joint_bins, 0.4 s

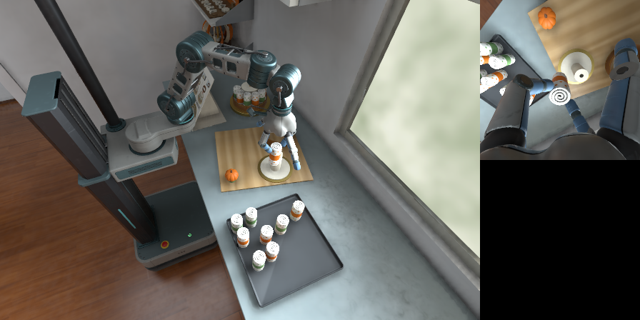R joints -1 51 24 77 0 79 -56, 503 -325 1049, 1 -1 -100, 99 11 1, 39, tips 0 -29 157, 118 0 143, 0 28 158, -118 0 143. Torso joints 590. Base. Camera 176 -813 1683, 22 59 -78, 93 -37 -2

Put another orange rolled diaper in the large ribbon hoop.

97 125 112 147 128 125 168 38 128 128 128 128 128 128 128 128 128 128 128 128 128 128 128 128
